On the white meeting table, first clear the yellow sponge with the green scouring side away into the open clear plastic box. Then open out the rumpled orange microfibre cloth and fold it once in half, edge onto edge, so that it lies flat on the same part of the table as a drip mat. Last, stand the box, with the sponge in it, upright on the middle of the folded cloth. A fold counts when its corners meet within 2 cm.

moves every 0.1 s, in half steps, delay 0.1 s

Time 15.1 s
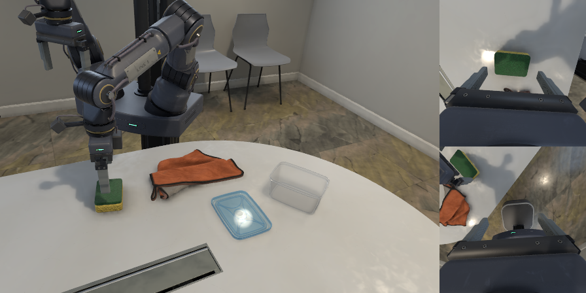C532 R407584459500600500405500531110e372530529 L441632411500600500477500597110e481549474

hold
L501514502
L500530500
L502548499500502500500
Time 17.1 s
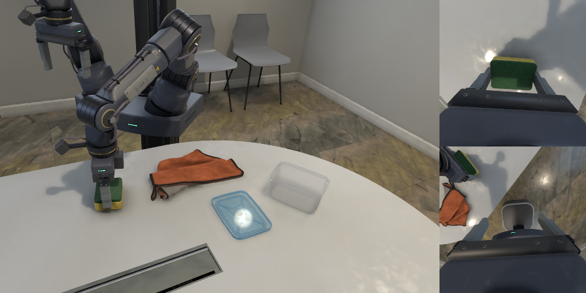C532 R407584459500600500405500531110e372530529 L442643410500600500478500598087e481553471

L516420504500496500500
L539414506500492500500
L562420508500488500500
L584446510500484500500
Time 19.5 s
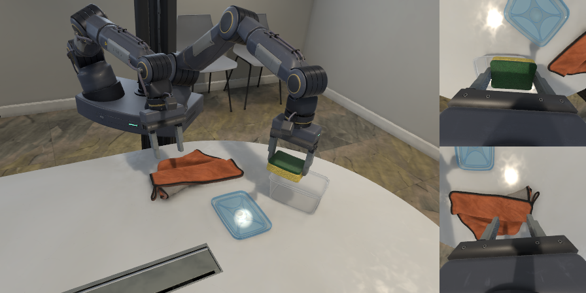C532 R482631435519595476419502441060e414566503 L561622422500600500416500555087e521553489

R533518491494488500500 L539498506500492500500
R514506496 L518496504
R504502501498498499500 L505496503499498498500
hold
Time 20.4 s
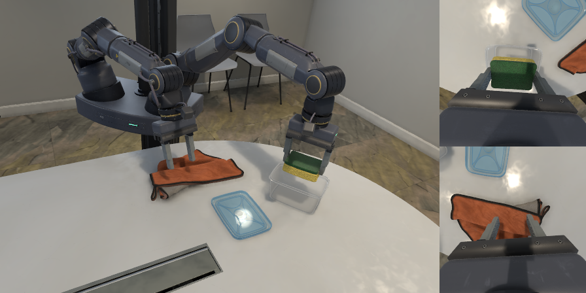C532 R487634433521594475423500436060e418570502 L567622423501600500414500551087e523557488

R497496505
R495496505
hold
hold
hold
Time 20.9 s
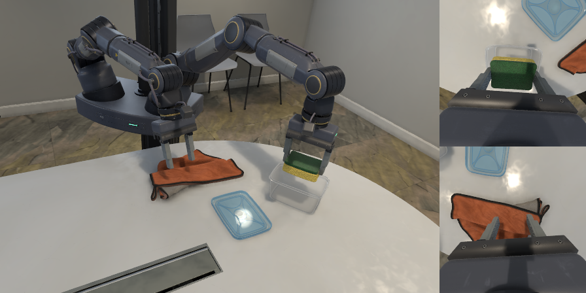C532 R486634433521594475423500436060e417569502 L567622422501600500414500551087e523557488

L499510502
L499522502
L499536504
L499546502
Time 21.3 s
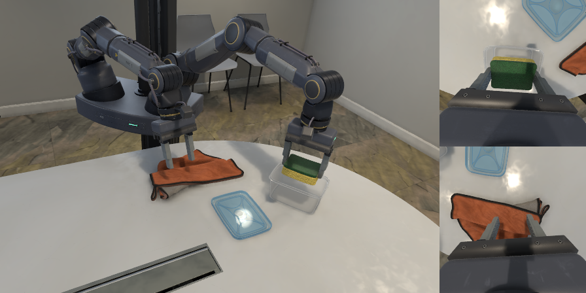C532 R486634433521594475423500436060e417569502 L567627422501600500414500551087e524557488

L499552502
L499554502
L499554502
L499552502498498501500
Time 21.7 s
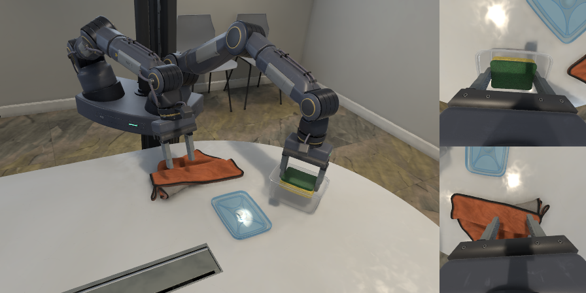C532 R486634433521594475423500436060e417569502 L567639422500600500414500551087e525561487

L499538502
L499528504500500500514
hold
L499502502
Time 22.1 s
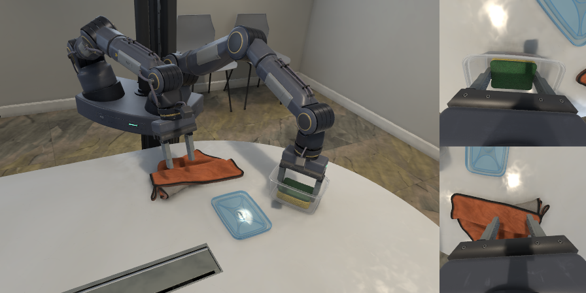C532 R486634433521594475423500436060e417569502 L567646423500600500414500551087e526563486

L499498502
hold
hold
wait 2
R499512502 L499482502
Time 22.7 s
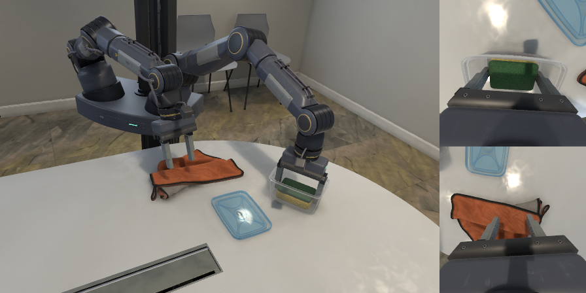C532 R486634433521594475423500436060e417569502 L567646423500600500414500551101e526563486

R501530502 L499464502
R501548502 L499438502
R499552502 L497422503
R499542502 L491416506500504500500
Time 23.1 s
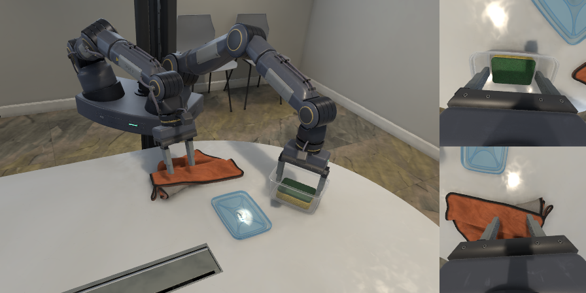C532 R487642433521594475423500436060e418573501 L567637423500600500414500551101e525559487

R497528503 L484422511500510500460
R494512510500506500500 L474450518500516500460
R492502517500510500500 L463478523500520500460
R489500522500512500500 L459494526500524500500
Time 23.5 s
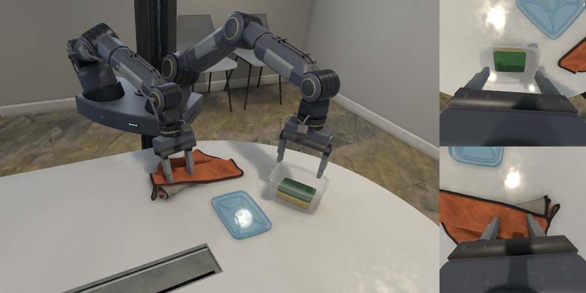C532 R486647434521594474421500438060e417572501 L563624425500600500419500558101e521551492

R489500522500512500500 L461498523500524500500
R490500524500514500500 L459498524501524502460
R490500524500514500500 L459498526501524502460
R490500525502514499500 L461498525500524500463
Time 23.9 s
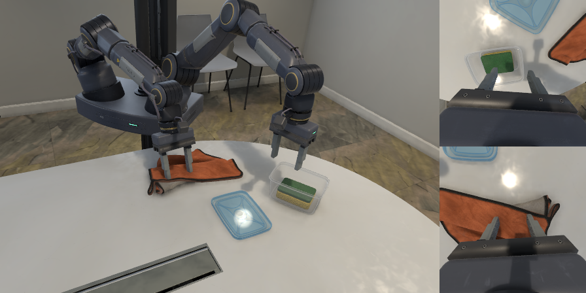C532 R484647438518594472416500446060e417566504 L555624430500600500430500572058e519544498

R490498524502512499500e496486507 L459496524500524500500
R491498519500510500500e497490505 L459496524500524500500
R495492512500506500500 L461498525500524500500
R498472509 L462498527500524500500
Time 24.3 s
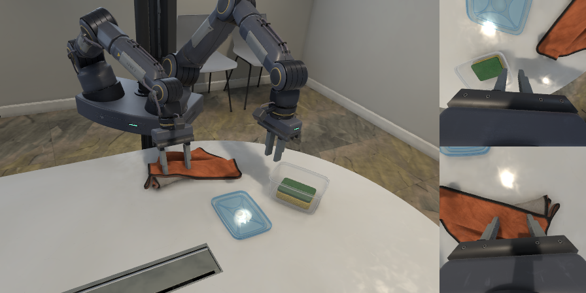C532 R482647442515594470412500453060e416563506 L546624434500600500444500583023e516539504

R497452505500500500490 L461498525500524500500
R492448500501490504464 L461496523500524500500
R485458498503476510500 L461498523500524500500
R480476495504468514500 L459498526500524500500
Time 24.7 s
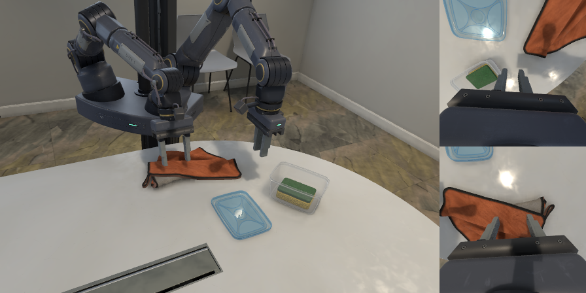C532 R481638442515595472414498449060e414560506 L538624439500600500460500592023e513535509

R478488494504466514500 L459498526500524500500
R478494496504466514500 L459502526500524500500
R476494496504464514500 L463510523500522500500
R478496496505464511500 L472530518501516502500
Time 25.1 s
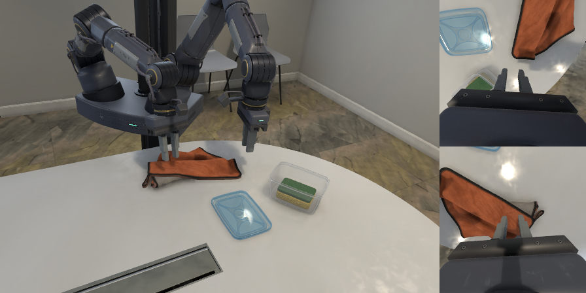C532 R477635440511597478430492429024e412563503 L530625444500600500477500597023e510532514

R478494496505464511500 L481550514501512502500
R478494496505464511500 L490552509
R476494496505464511500 L495538505
R476494496505464509500 L499518502
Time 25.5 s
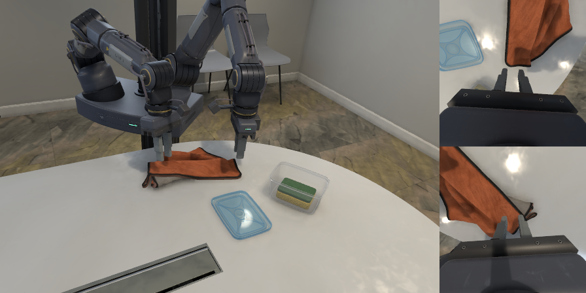C532 R472635439508598485452490413024e411566501 L527634446500600500484500599023e512534511

R476494496506462509500
R476494496506464509500
R476494496506464509500
R478494496506462509500
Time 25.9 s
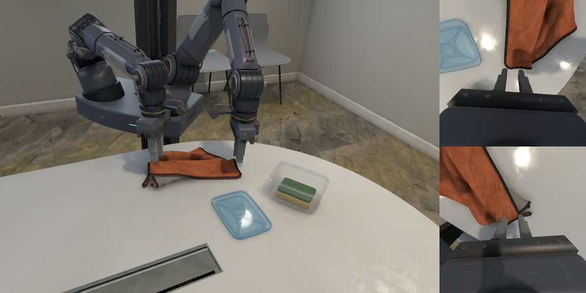C532 R468634438505599491478493403024e410569499 L526636446500600500484500599023e512534511

R478494496508462506500
R479494498508464506500
R479494498505468505500
R484496500505476503500
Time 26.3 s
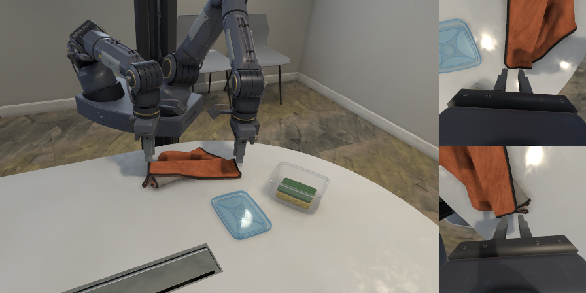C532 R463633436502600498506498400024e411573498 L526636446500600500484500599023e512534511

R488496501503486503500
R494498502501494502500
R498498501500498500500
hold
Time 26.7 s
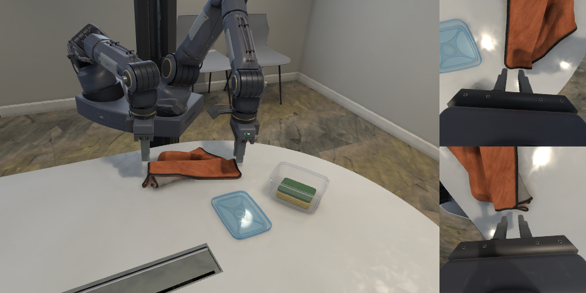C532 R461632436500600500516500401024e412575497 L527636446500600500484500599023e512534511

hold
hold
R499512502500502500500 L499512496
R500528500500506500500 L500528492
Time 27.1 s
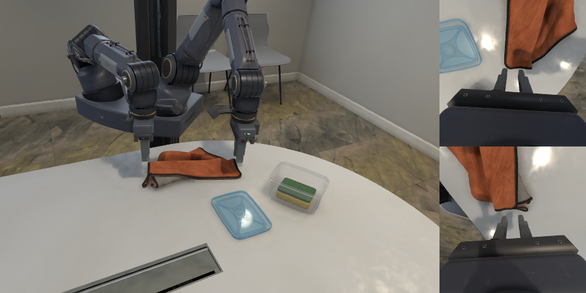C532 R461632436500600500515500401024e412575497 L527636446500600500484500599023e512534510

R503548497500510500500 L500544485
R504558499500510500500 L500552485500498500500e522528467
R502556501500506500500 L499544490
R499542502 L499528498
